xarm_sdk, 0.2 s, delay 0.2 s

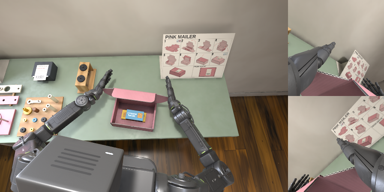R 540 -119 204, 31 95 -7, 94 -31 -10, 25, tips 47 87 63, 23 120 81, 3 129 86, -15 122 82, -33 103 72. L 539 115 204, 31 -95 -6, -94 -31 10, 25, tips 47 -87 63, 22 -120 82, 3 -129 85, -15 -122 82, -34 -105 70. Base. Camera 130 -102 1042, 39 6 -92, 14 -99 0
right.set_servo_cartesian([539.7, -119.0, 204.0, -123.4, -83.0, 15.3])
right.set_gripper_position(262)
right.move_thumb(46.9, 87.1, 62.6)
right.move_index(22.7, 120.4, 81.2)
right.move_middle(3.4, 128.7, 85.7)
right.move_ring(-14.8, 121.7, 82.2)
right.move_little(-33.4, 103.3, 71.7)
left.set_servo_cartesian([538.8, 114.8, 203.9, 122.4, -83.1, -14.2])
left.set_gripper_position(263)
left.move_thumb(47.0, -86.9, 63.0)
left.move_index(22.1, -120.1, 81.8)
left.move_middle(3.1, -128.7, 85.3)
left.move_ring(-15.2, -121.7, 81.6)
left.move_little(-33.5, -104.7, 70.1)
base.move(0.0, 0.0, 0.0)

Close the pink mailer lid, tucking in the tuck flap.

right.set_servo_cartesian([527.0, -110.6, 202.8, -120.6, -83.4, 10.9])
right.set_gripper_position(259)
right.move_thumb(47.1, 87.1, 62.5)
right.move_index(22.7, 120.5, 81.1)
right.move_middle(3.5, 128.4, 85.7)
right.move_little(-33.6, 102.4, 71.6)
left.set_servo_cartesian([526.4, 106.9, 202.9, 122.0, -83.1, -11.9])
left.move_thumb(47.2, -87.3, 62.2)
left.move_index(22.0, -119.7, 82.5)
left.move_middle(3.2, -128.7, 85.2)
left.move_ring(-15.2, -121.7, 81.7)
left.move_little(-33.6, -104.6, 70.6)
base.move(-0.2, 0.0, 0.0)
